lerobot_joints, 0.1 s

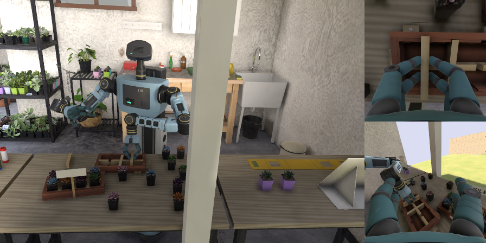R joints 23 36 -6 108 -66 70 -135, 479 -111 297, 16 98 -7, 98 -17 -12, 112, tips 19 -66 131, 19 66 131, -19 66 131, -19 -66 131. L joints 69 42 -86 126 -122 96 19, 389 124 61, 22 12 -97, 43 -90 -1, 9, tips 19 12 130, 19 -13 130, -19 -13 129, -19 12 129. Torso joints 670. Base. Camera 1606 856 886, -87 -31 -39, -36 93 5
{"right_j1.pos": 23.3, "right_j2.pos": 35.9, "right_j3.pos": -6.3, "right_j4.pos": 108.2, "right_j5.pos": -65.8, "right_j6.pos": 69.5, "right_j7.pos": -135.4, "right_grip.pos": 100, "right_thumb_x.pos": 18.6, "right_thumb_y.pos": -65.8, "right_thumb_z.pos": 131.2, "right_index_x.pos": 18.6, "right_index_y.pos": 65.7, "right_index_z.pos": 131.2, "right_middle_x.pos": -18.6, "right_middle_y.pos": 65.7, "right_middle_z.pos": 131.2, "right_ring_x.pos": -18.6, "right_ring_y.pos": -65.7, "right_ring_z.pos": 131.2, "left_j1.pos": 69.2, "left_j2.pos": 42.0, "left_j3.pos": -86.4, "left_j4.pos": 126.4, "left_j5.pos": -122.1, "left_j6.pos": 96.0, "left_j7.pos": 18.7, "left_grip.pos": 8, "left_thumb_x.pos": 18.6, "left_thumb_y.pos": 11.9, "left_thumb_z.pos": 130.1, "left_index_x.pos": 18.6, "left_index_y.pos": -13.0, "left_index_z.pos": 130.4, "left_middle_x.pos": -18.6, "left_middle_y.pos": -13.2, "left_middle_z.pos": 129.3, "left_ring_x.pos": -18.6, "left_ring_y.pos": 12.0, "left_ring_z.pos": 129.4, "t1.pos": 669.6, "forward.pos": 0.0, "left.pos": 0.0, "turn_left.pos": 0.0}

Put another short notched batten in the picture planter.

{"right_j1.pos": 23.3, "right_j2.pos": 35.8, "right_j3.pos": -6.3, "right_j4.pos": 108.1, "right_j5.pos": -65.8, "right_j6.pos": 69.5, "right_j7.pos": -135.4, "right_grip.pos": 100, "right_thumb_x.pos": 18.6, "right_thumb_y.pos": -65.8, "right_thumb_z.pos": 131.2, "right_index_x.pos": 18.6, "right_index_y.pos": 65.7, "right_index_z.pos": 131.2, "right_middle_x.pos": -18.6, "right_middle_y.pos": 65.7, "right_middle_z.pos": 131.2, "right_ring_x.pos": -18.6, "right_ring_y.pos": -65.7, "right_ring_z.pos": 131.2, "left_j1.pos": 68.9, "left_j2.pos": 41.7, "left_j3.pos": -87.2, "left_j4.pos": 126.6, "left_j5.pos": -123.7, "left_j6.pos": 95.9, "left_j7.pos": 19.3, "left_grip.pos": 0, "left_thumb_x.pos": 18.6, "left_thumb_y.pos": -4.4, "left_thumb_z.pos": 122.8, "left_index_x.pos": 18.6, "left_index_y.pos": 14.3, "left_index_z.pos": 115.4, "left_middle_x.pos": -18.6, "left_middle_y.pos": 9.1, "left_middle_z.pos": 117.6, "left_ring_x.pos": -18.6, "left_ring_y.pos": -10.2, "left_ring_z.pos": 117.8, "t1.pos": 669.6, "forward.pos": 0.0, "left.pos": -0.1, "turn_left.pos": 0.0}
